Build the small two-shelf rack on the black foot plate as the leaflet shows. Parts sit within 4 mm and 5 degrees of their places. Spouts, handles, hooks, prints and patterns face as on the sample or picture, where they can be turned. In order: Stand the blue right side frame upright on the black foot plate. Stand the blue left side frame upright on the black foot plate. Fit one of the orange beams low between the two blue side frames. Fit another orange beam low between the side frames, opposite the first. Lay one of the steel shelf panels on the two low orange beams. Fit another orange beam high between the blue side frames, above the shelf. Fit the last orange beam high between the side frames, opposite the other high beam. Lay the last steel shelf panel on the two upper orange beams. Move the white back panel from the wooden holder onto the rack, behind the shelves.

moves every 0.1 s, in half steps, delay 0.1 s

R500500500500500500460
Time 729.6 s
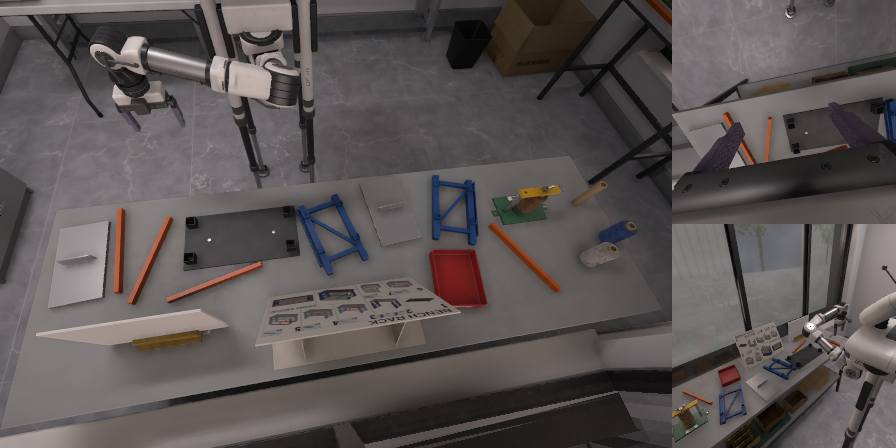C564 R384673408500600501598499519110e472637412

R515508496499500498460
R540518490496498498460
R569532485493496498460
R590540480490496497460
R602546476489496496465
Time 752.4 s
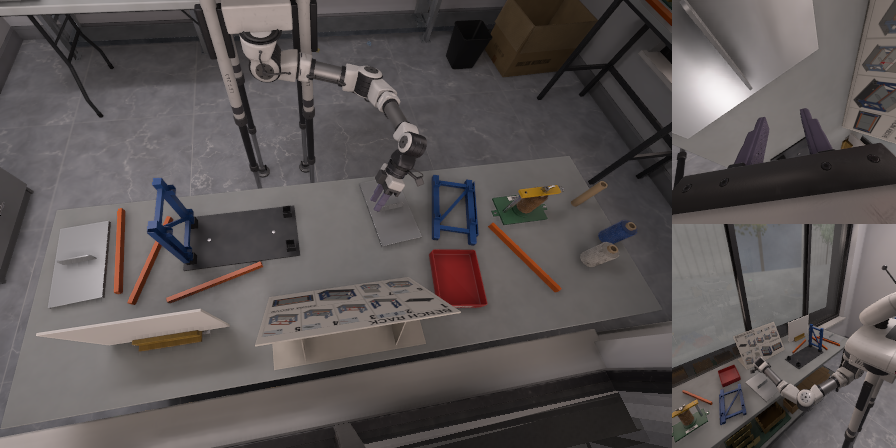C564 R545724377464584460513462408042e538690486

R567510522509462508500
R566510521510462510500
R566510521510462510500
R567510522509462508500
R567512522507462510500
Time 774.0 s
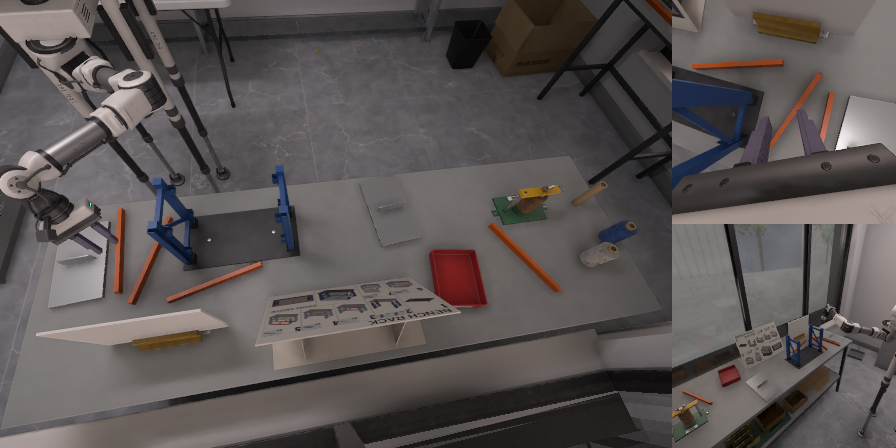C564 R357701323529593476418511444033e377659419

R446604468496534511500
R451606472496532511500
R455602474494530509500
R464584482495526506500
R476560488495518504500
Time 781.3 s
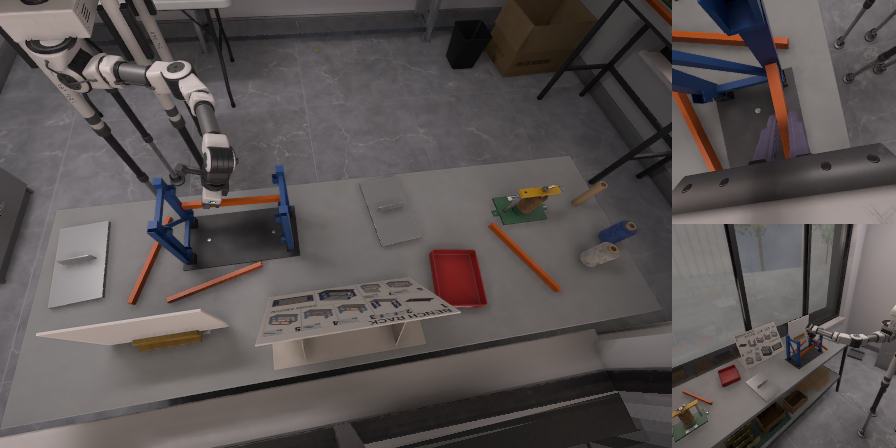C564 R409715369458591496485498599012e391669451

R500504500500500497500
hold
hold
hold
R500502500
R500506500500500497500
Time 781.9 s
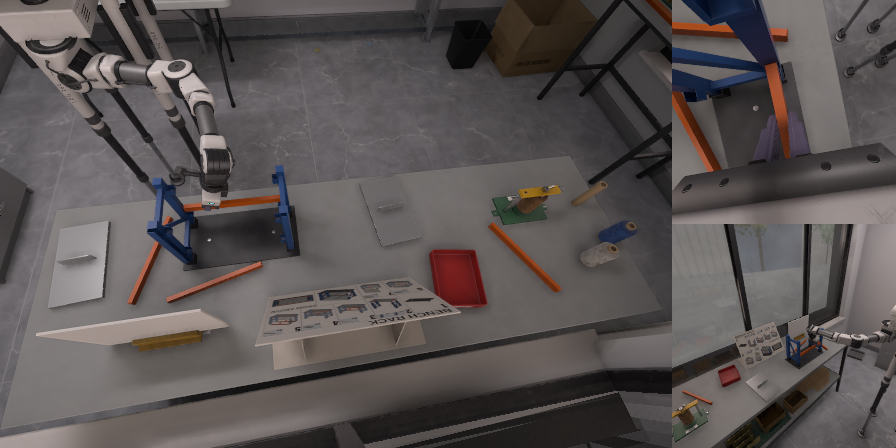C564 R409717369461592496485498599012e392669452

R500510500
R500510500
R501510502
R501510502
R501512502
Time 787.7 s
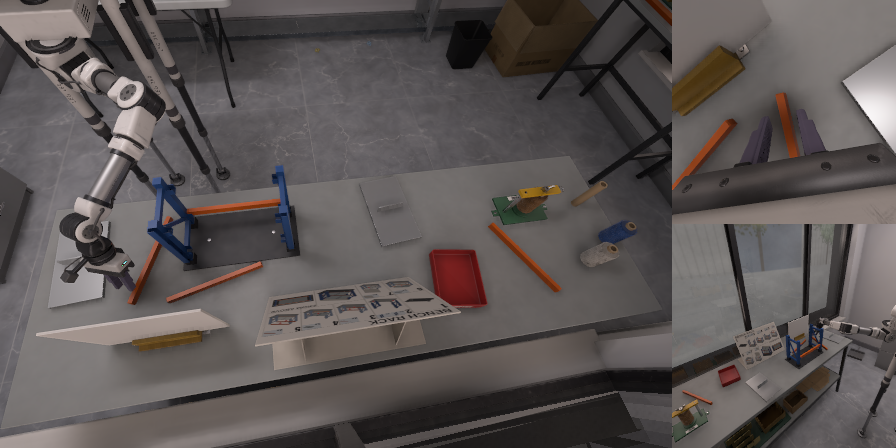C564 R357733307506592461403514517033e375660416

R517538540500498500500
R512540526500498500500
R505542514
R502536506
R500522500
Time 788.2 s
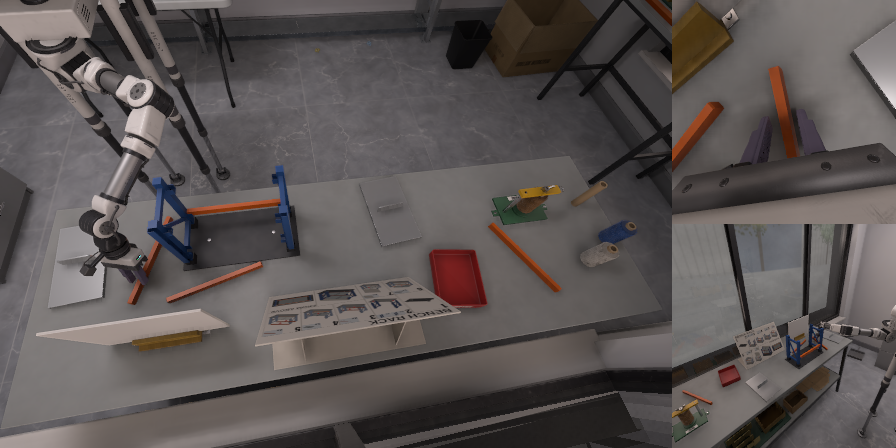C564 R360742314507592461402514516033e379662421

hold
hold
R500500500500500500467
hold
hold
hold
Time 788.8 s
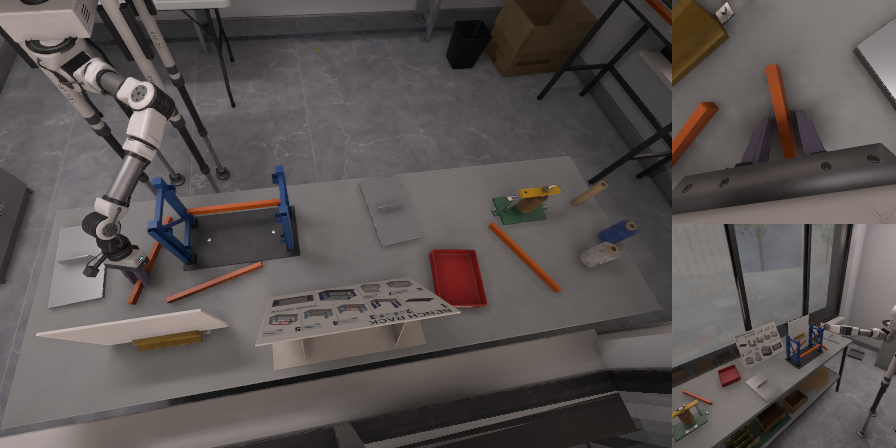C564 R360744314507592461402514516017e379663420

hold
hold
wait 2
R499476506
R497450512
R491420524
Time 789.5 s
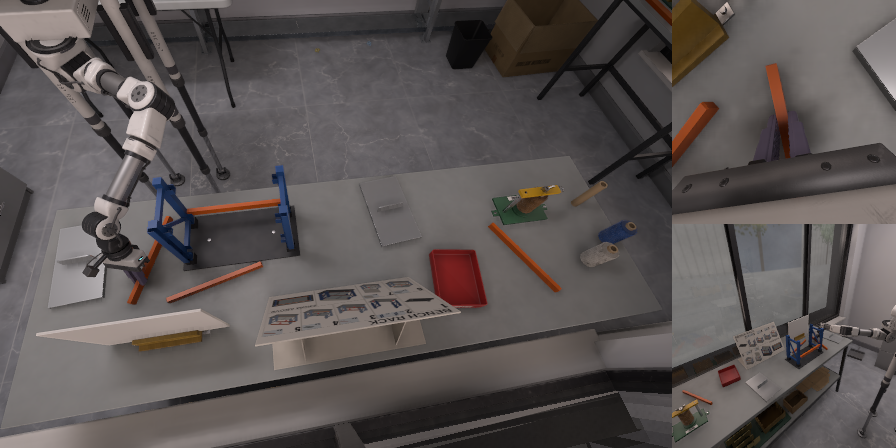C564 R360742315507592461402514516012e380661422

R486404538
R484396545503506500500
R482394546504514502500
R480394543506524505500e510472543
R478392541509530506500e513494538
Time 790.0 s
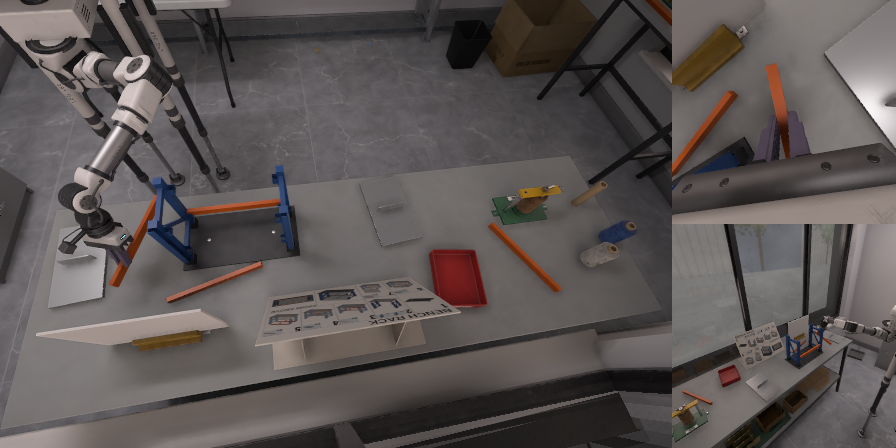C564 R356717324504592461403513522012e382648433

R480392537509534508500
R481390534509536508500
R482386529506536508500
R481384522504536509500
R484384512503536510500
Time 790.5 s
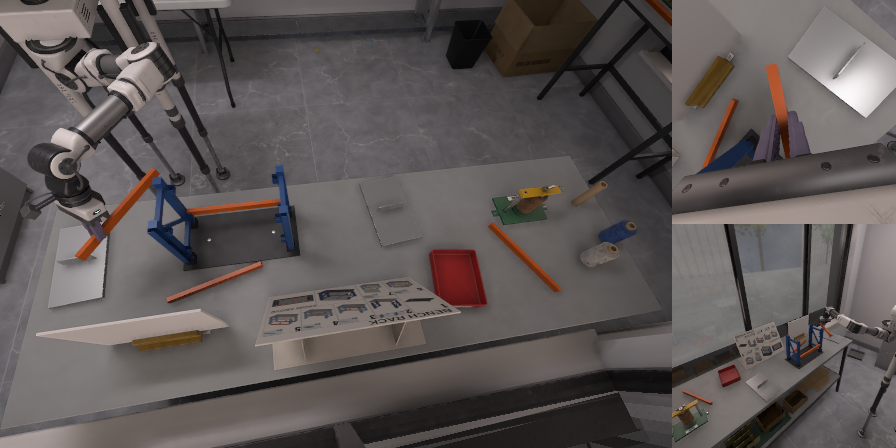C564 R352693332489594468412506547012e383646438

R486386501503536510500
R488390484502536509500
R492398463500536510500
R503422435498534511500
R512450416497532512500
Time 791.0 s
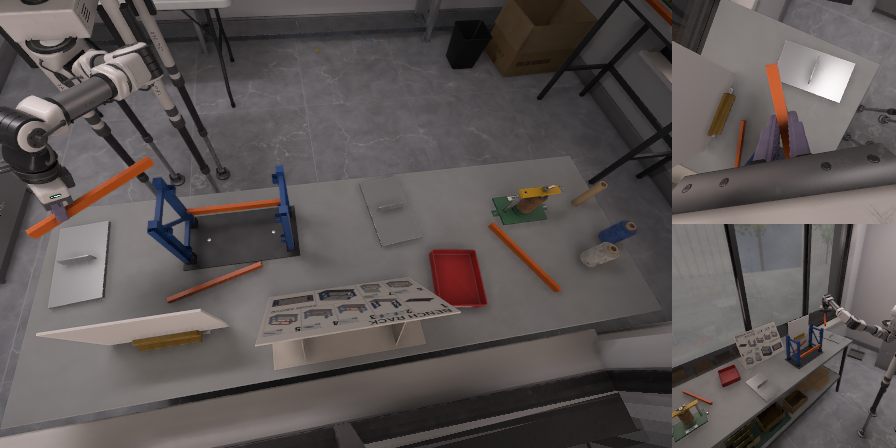C564 R349662329469592476433497575012e374641424

R514480422496526508500
R511498442496518505500
R507502470498508501500
hold
R502500499
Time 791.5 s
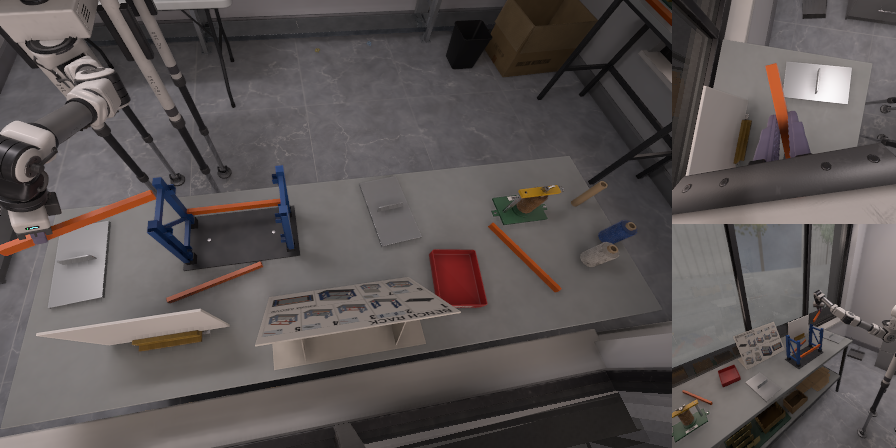C564 R351659315459589481448495585012e362643408

hold
hold
B500501500
B500505500
B500510500
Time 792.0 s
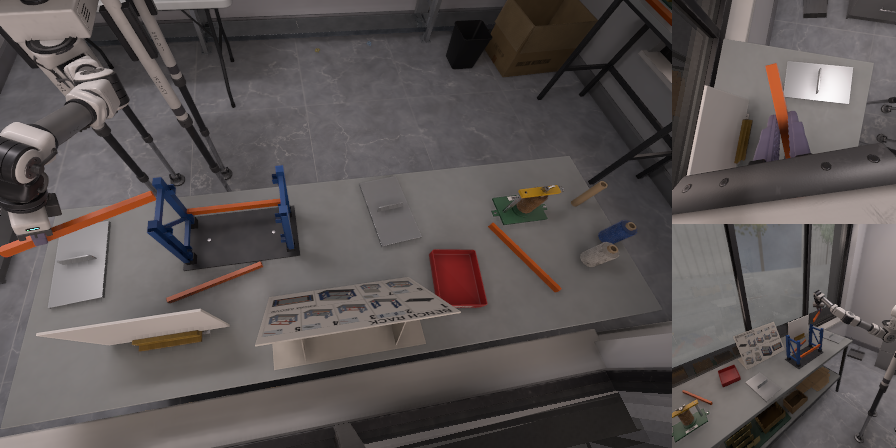C564 R351659315460589480447495585012e362643408

R503498500502500499500 B501516500
B501522500
B501527500
R501500502 B501532500
B501535500
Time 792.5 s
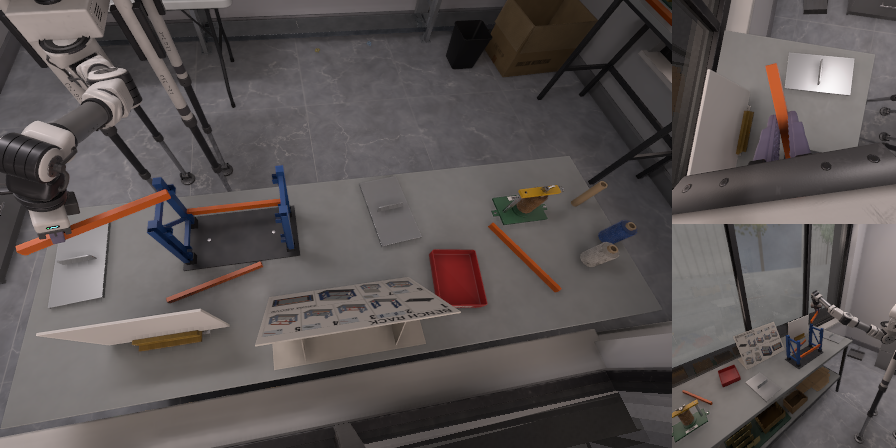C564 R363659316460590481447495585012e373643409

B501539500
B501541499
R501498502 B501544499
B502545500
B502546500
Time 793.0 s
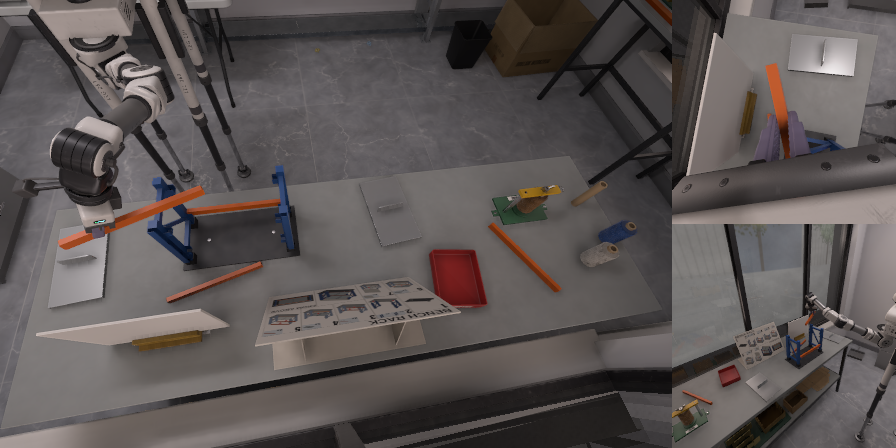C564 R381659320460590481448495585012e390643412

B502545500
B501545500
B501543500
B501541500
B501538499
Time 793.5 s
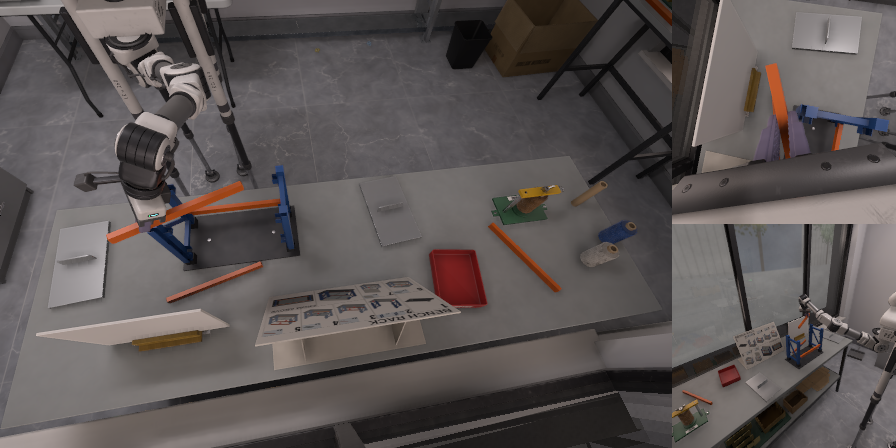C564 R406659324460590481448495585012e416643417

B501535500
B501530500
B501526500
B501521500
B501515500
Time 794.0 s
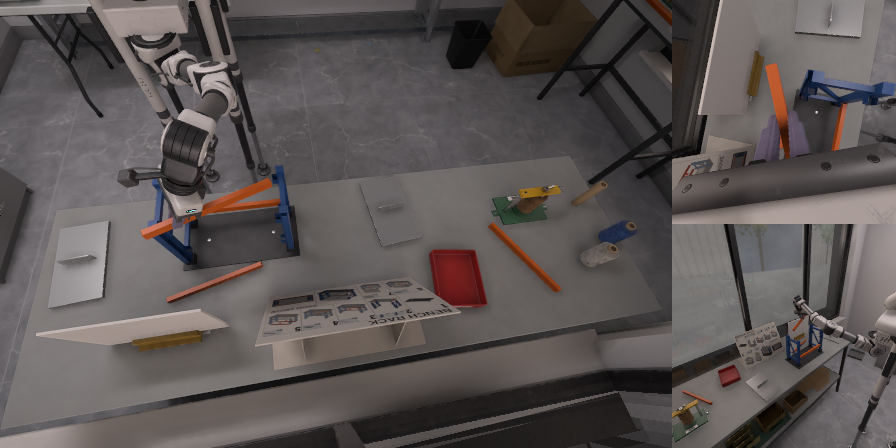C564 R419659326460590481448495585012e429643419

B500509500
hold
hold
hold
hold
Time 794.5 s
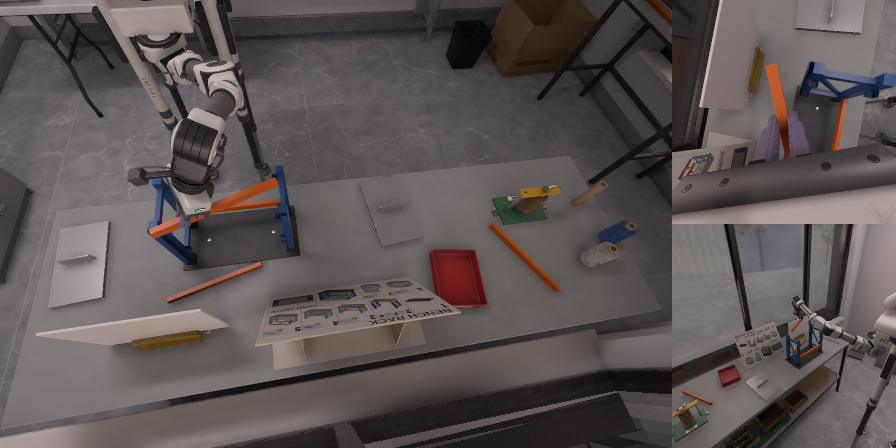C564 R422659327460590481448495585012e433643420

hold
hold
hold
R484510492500506500500
R464524482498512504500
R448546471496520505500
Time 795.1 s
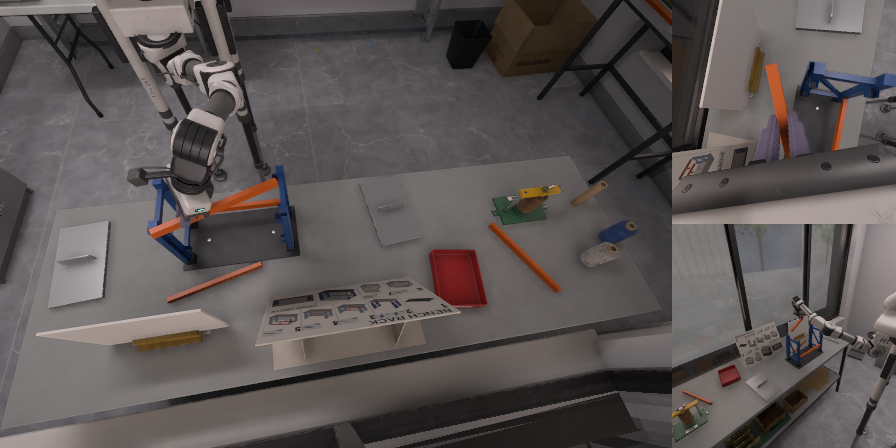C564 R420660326459589481450495586012e432644418

R446564468493524508500
R458582474493528510500
R475590484493528510500
R500594500493524510500
R518594514494520509500
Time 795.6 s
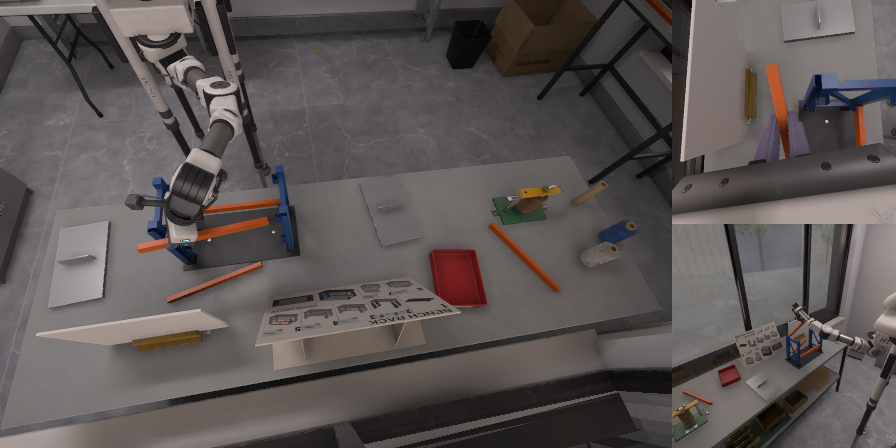C564 R410676320449585486469496595012e433655413

R528590527494516509500
R527582530494514509500
R524566525496512505500
R517546520498508504500
R508522511
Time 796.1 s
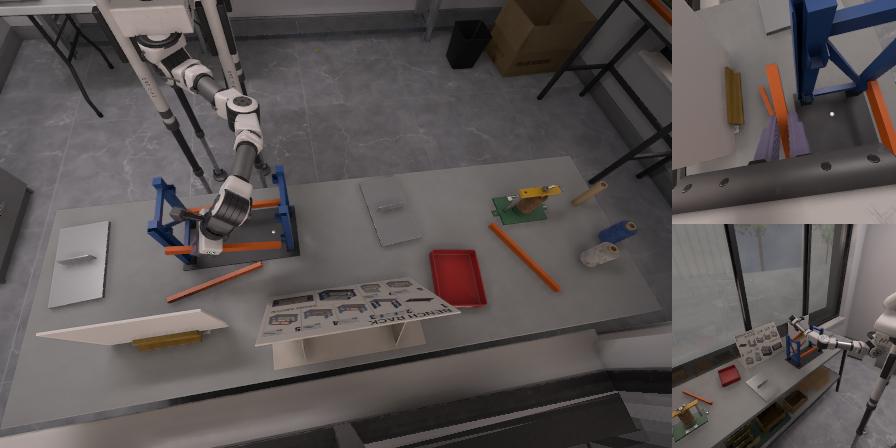C564 R416699325440579490484500599012e442672419

hold
hold
hold
hold
R497498520
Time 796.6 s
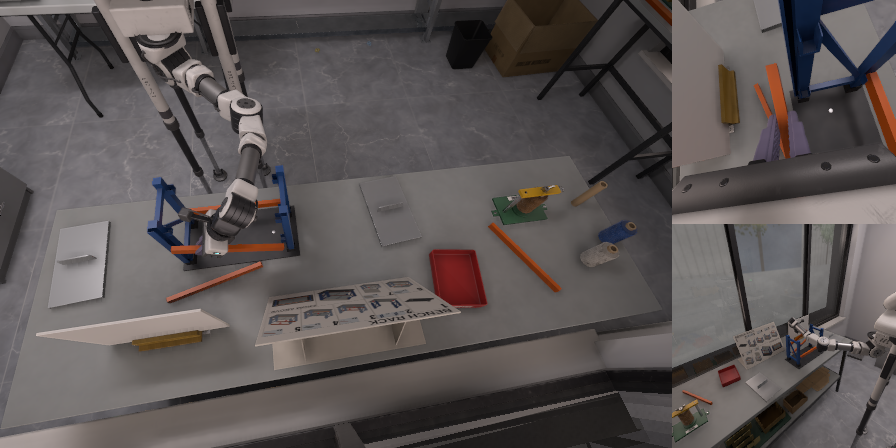C564 R416701326439579491484500599012e443672420

R493500538
R493502550500502497500
R493504548
R494516532503500490500
R496530515504500485500
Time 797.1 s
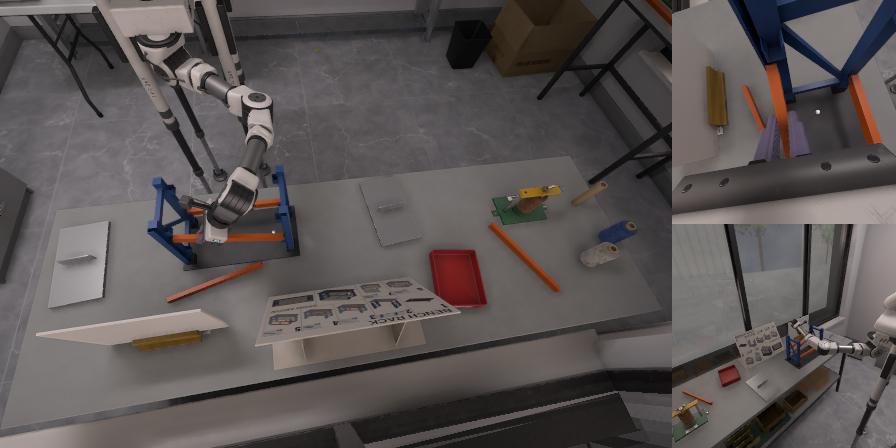C564 R415703336441580491484500599012e450675430

R496538505504500479500
R498540501503500478500
R498540501503500478500
R498538501504500479500
R497536500503500480500
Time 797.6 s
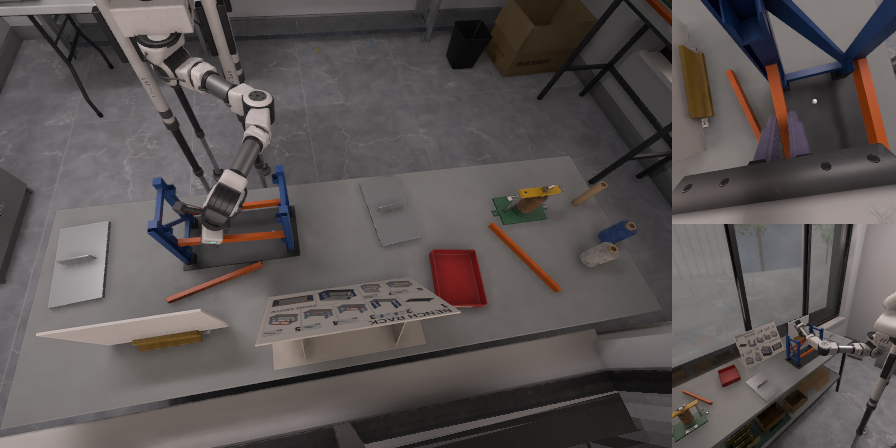C564 R414712337455589493485499599012e450674430

R499528498502500483500
R500516500
hold
hold
hold
R500500500
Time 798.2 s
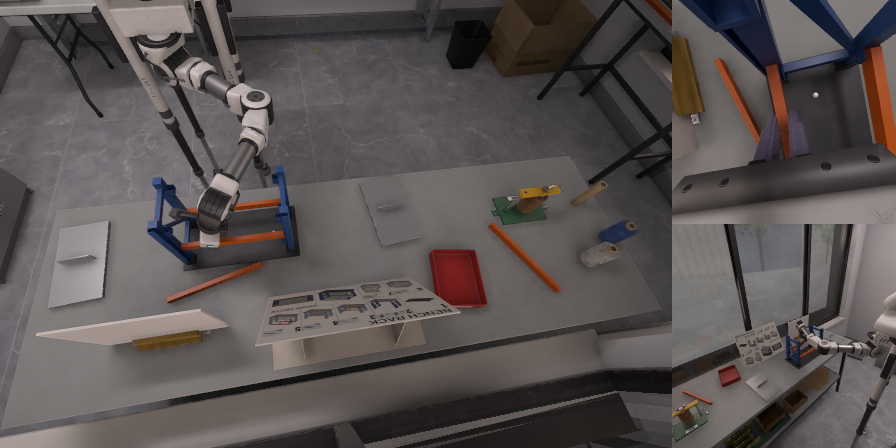C564 R414717337462593495484500599012e449673429

R500504500
R500508500500500497500
R501510502
R501510502
R500510500
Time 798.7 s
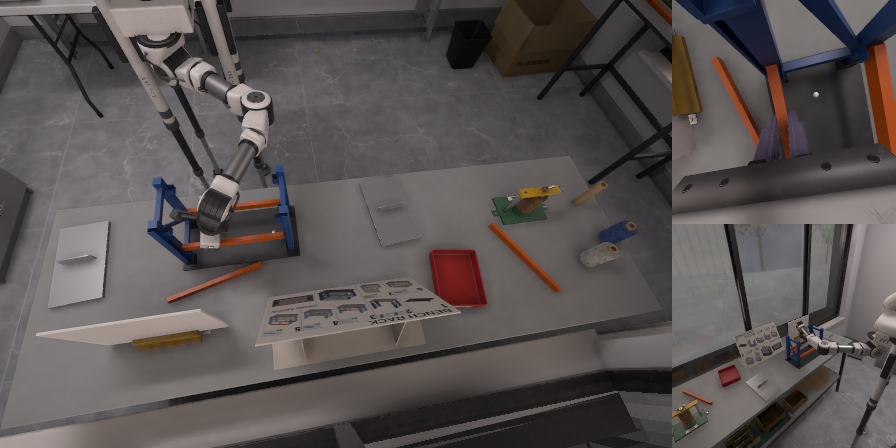C564 R414719337463593495485499599012e449674429

R500510500
R500510500
R500510500
R500510500
R500510500
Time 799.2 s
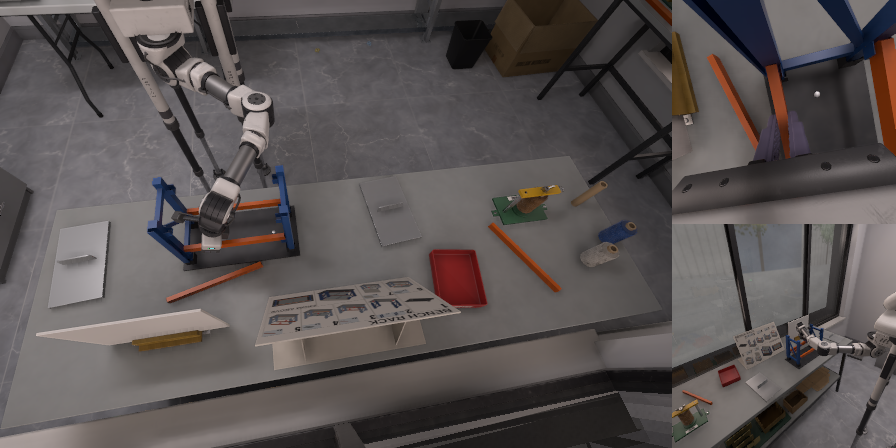C564 R414722337463593495484500599012e450676429

R501510502
R501510502
hold
R500498500
hold
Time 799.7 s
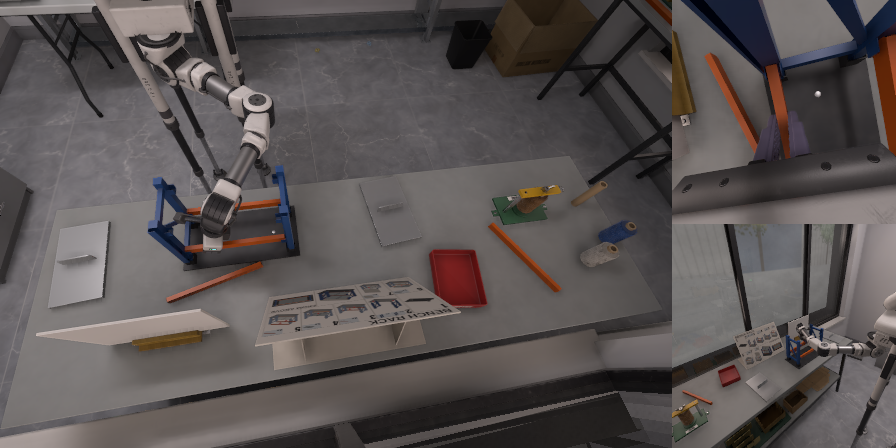C564 R414724337463593494484500599012e450676429

hold
hold
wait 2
R500498500500500500514
hold
hold
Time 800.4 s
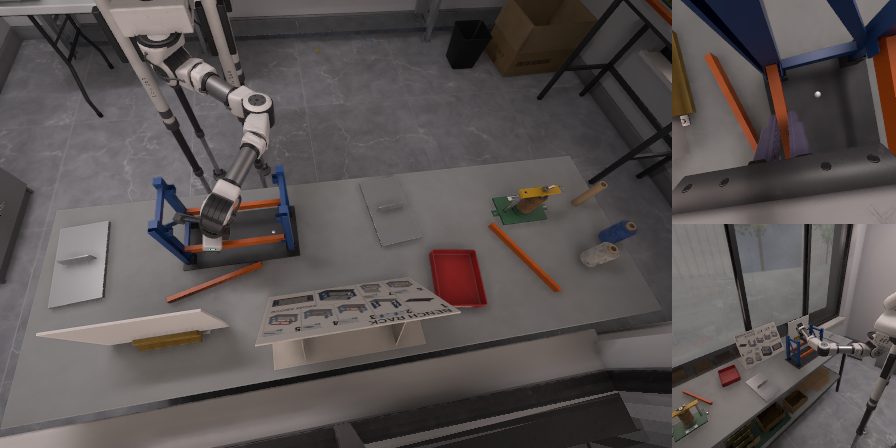C564 R414724337463593495484499599013e450676429

hold
hold
hold
R500474500
R500446500500500500503
R500416500500500497500
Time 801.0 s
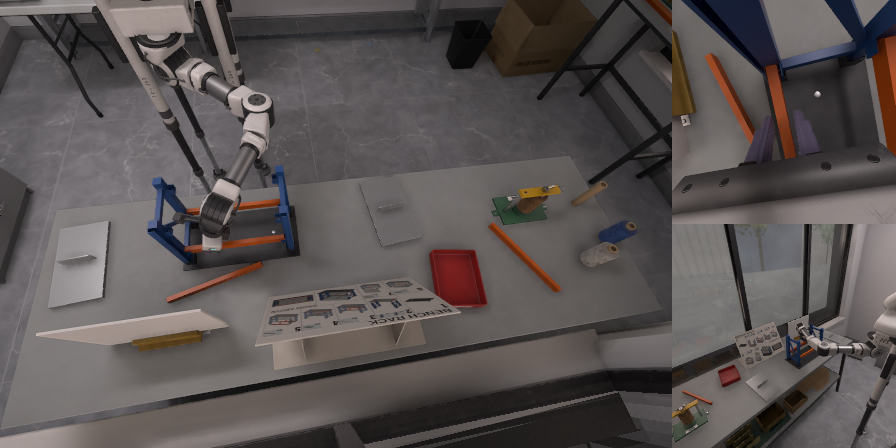C564 R414722337463593495484499599026e450675429

R497402500502500493500
R493392500501498492500
R487390500501498492500
R480388500503498490500
R469390498503500490500
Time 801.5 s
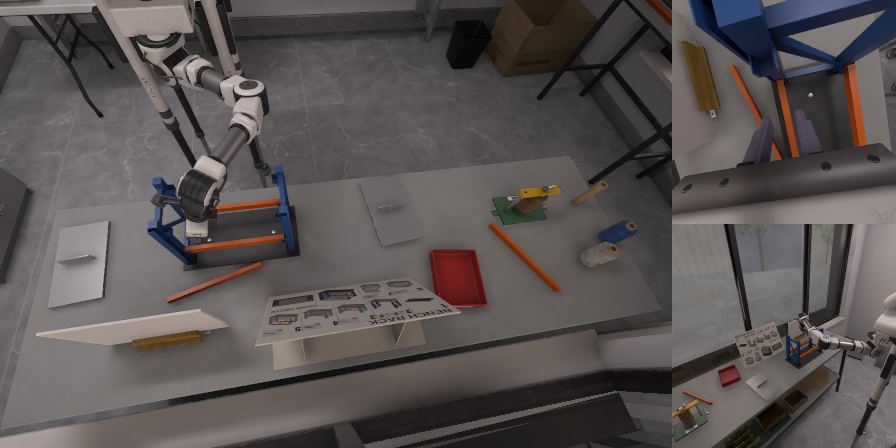C564 R412695337468595495483499599029e445658426

R455396496503498490500
R442406496503498490500
R425424497503498490500
R411442495501500492500
R397468493501500492500
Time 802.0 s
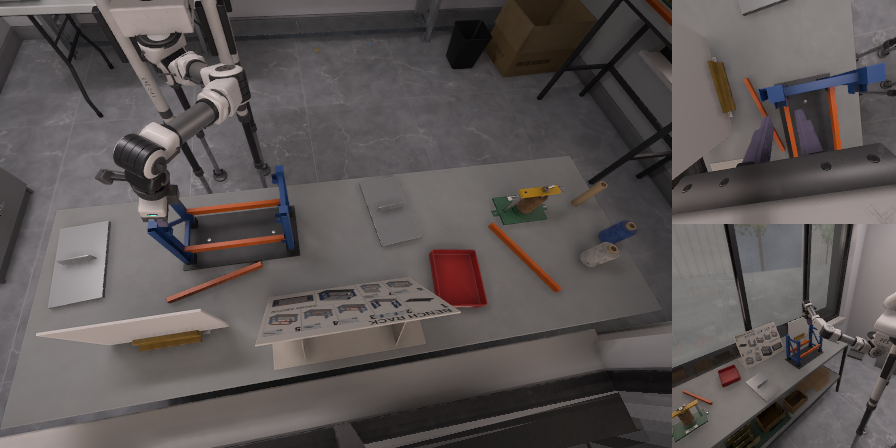C564 R400673336476597497482499598029e436645421

R391490492501498492500
R388514491503498490500
R393528491503498490500
R396540491501498492500
R400548493501498492500
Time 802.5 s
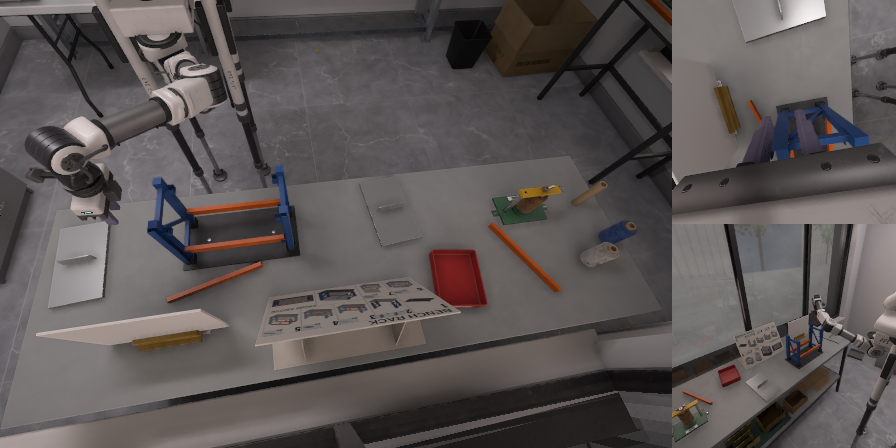C564 R371672334485599498481499598029e420641410

R402556493501498492500
R404560492501498492500
R407566493500498490500
R408568494500498490500
R412570493501500492500
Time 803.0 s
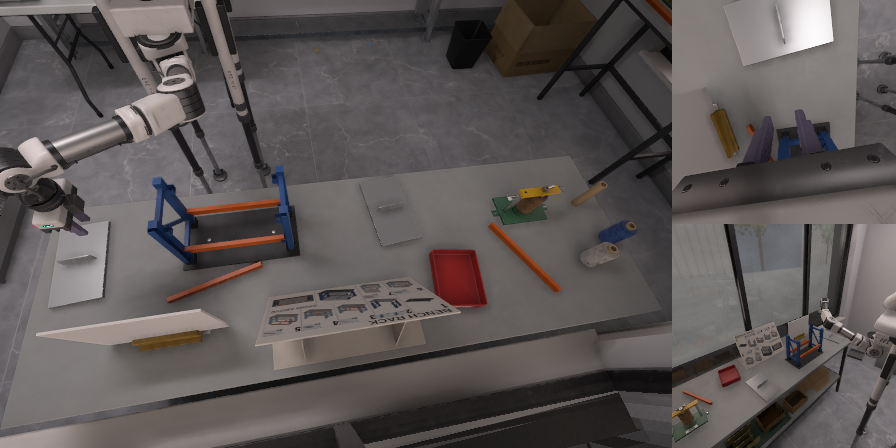C564 R347687333494600499479500598029e406645401

R415572494501500492500
R417576493501498492500
R415578494
R418580494
R421580495
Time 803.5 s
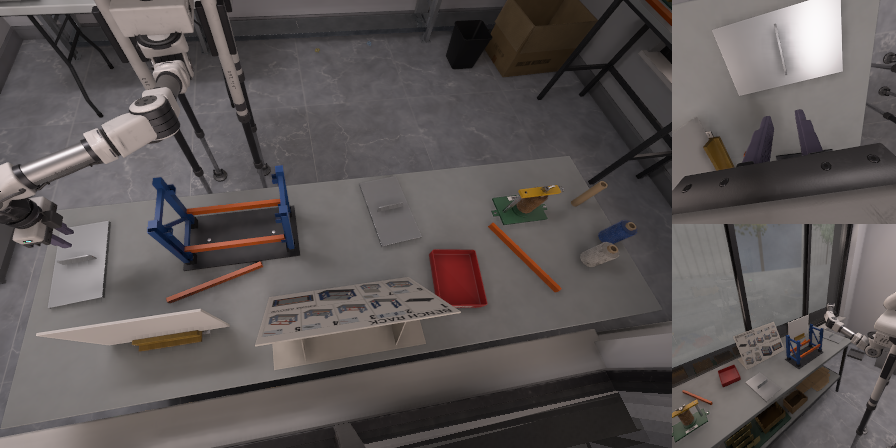C564 R325706332500600500478500598029e389654393

R425582494
R428582494
R446570495
R463552498
R483526498
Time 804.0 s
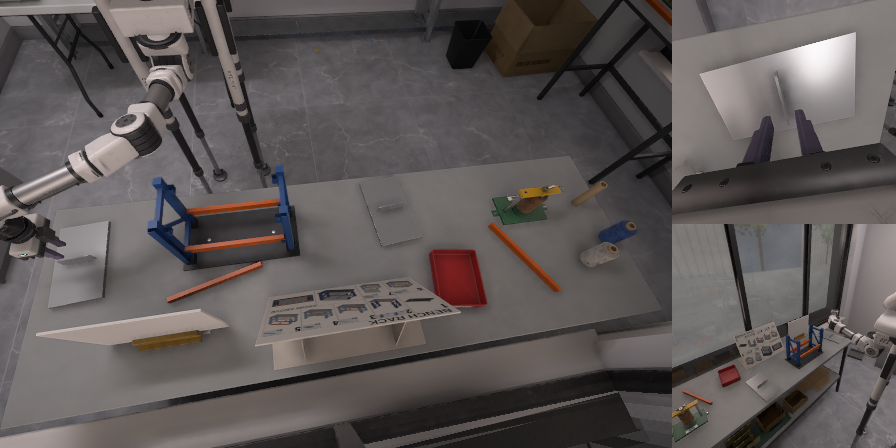C564 R308725331500600500478500598029e376664390

hold
R500500500
hold
hold
R510522500
R517546500502498499500
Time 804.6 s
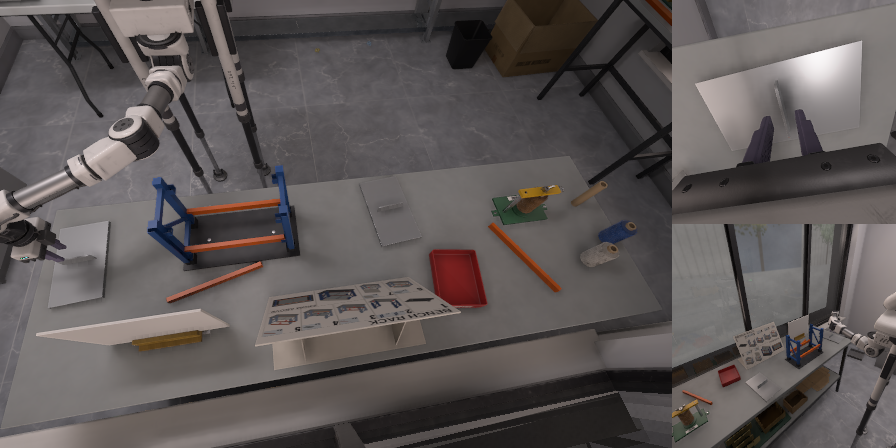C564 R307728331500600500478500598029e376665389

R517558500
R509552498
R503546500
R501540502
R501526502
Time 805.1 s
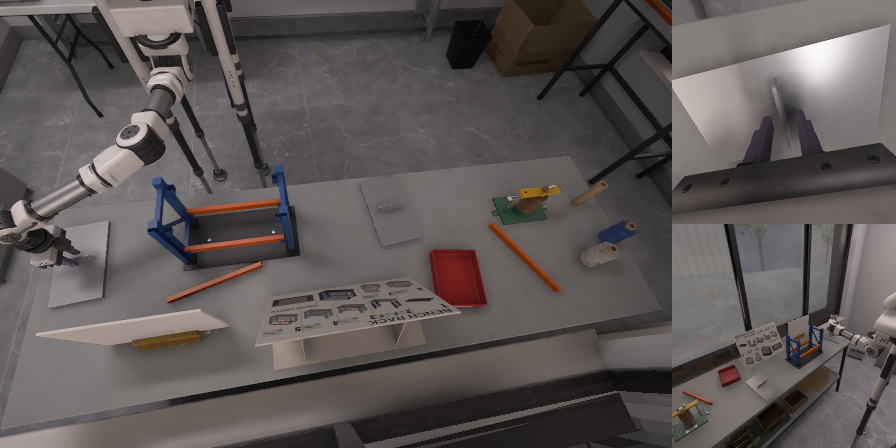C564 R309741331500600501477500597029e377671389

hold
hold
R500498500500500500471
hold
hold
hold
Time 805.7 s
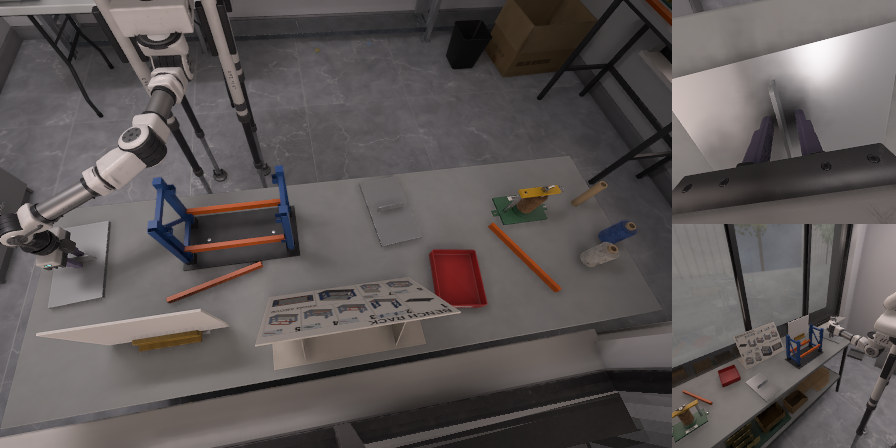C564 R309743331500600501477499597029e377672389

hold
hold
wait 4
R501480512500496500500
R503462528500492500500
R510450560498484501500
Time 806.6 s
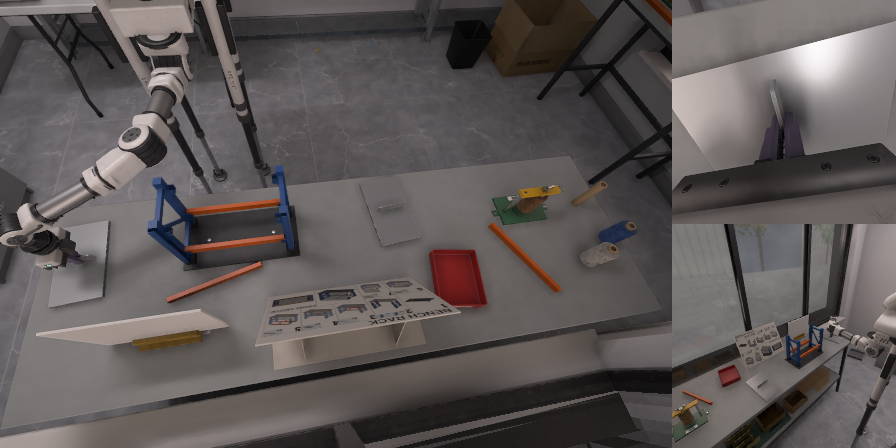C564 R309742332501600501476499597004e378671389

R516452591498476501500
R523454608500470500500e576444521
R526456608500470500500e568444524
R531460607500470500500e566446528
R535460609500470500500
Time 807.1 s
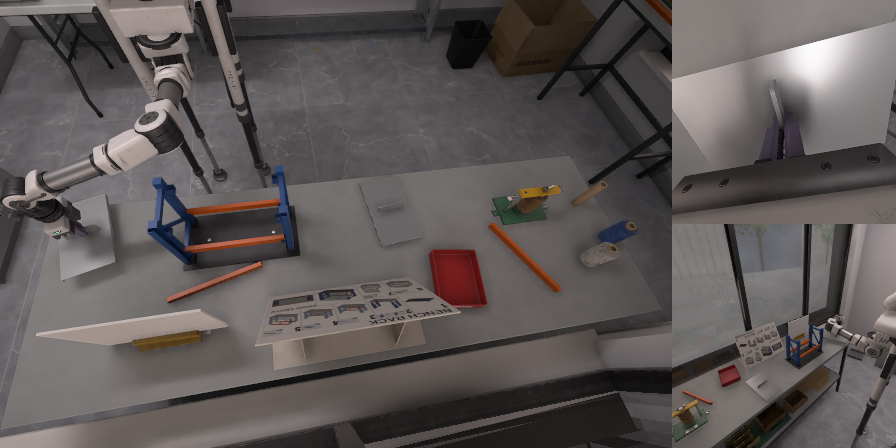C564 R315730355500600499455501589004e398656394

R541460607501470502500
R545460604501470502500
R555462599502468499500e573488537
R561462597502468499500e577494542
R569464591500470500500e581490551
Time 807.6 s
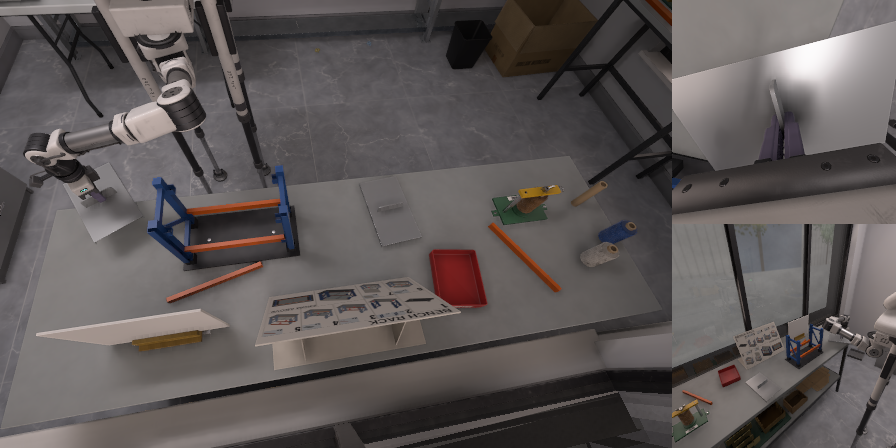C564 R327721381501600499432501573004e416649404

R577466585500470500500e585502556
R583468577500470500500e589508565
R592470569500470500500e593502580
R601472557500468500500e591492597
R606474551500468500500e591496611
